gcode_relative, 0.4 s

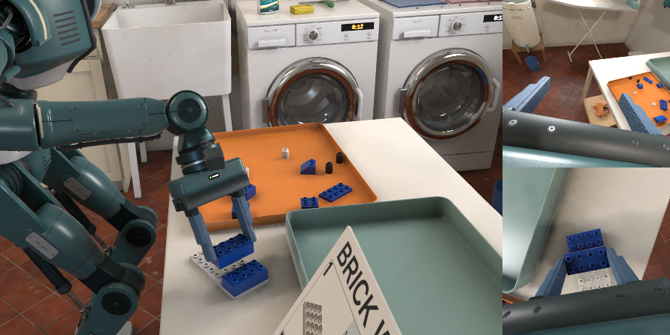R 460 -526 58, 27 -38 -88, -82 -57 0, 62. L 442 282 379, 82 -29 -50, -35 -93 -4, 110. Base. Camera 494 -1158 510, 1 89 -46, 100 -3 -5

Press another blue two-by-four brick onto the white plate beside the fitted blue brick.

T1 G91 G1 X0.3 Y-1.4 Z-17.4 A0.0 B0.0 C0.5 S52.5
